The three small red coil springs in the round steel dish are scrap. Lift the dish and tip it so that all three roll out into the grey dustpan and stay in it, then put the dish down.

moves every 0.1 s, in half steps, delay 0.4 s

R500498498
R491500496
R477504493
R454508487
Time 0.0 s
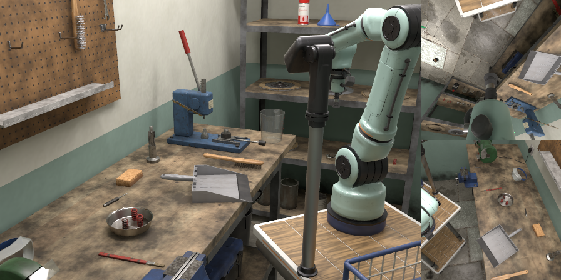C520 R599609624500600500407500464040e614535534

R428514482
R410516479
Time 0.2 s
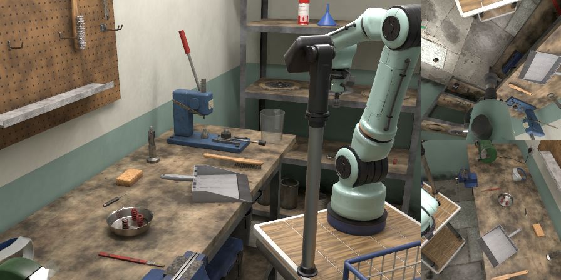C520 R599609623500600500407500464040e614535534

R403518477500502500500
R403520475
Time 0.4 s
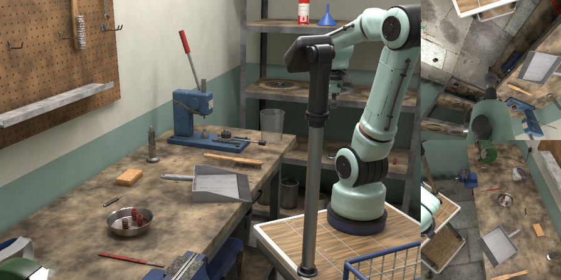C520 R595610623500600500407500464040e614535534

R403520477
R401520477
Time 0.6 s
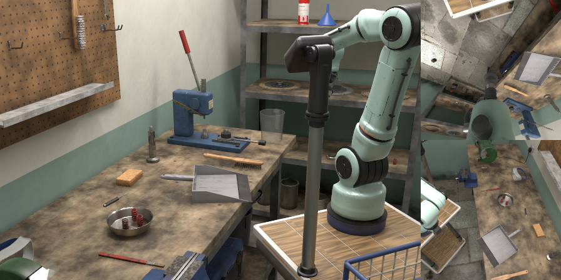C520 R586612621500600500407500464040e614535535

R403522477
R403524475500502502500
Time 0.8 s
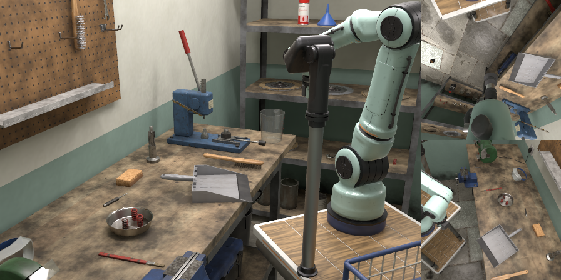C520 R575614618501600500407501464040e613534537

R403524477
R403524477
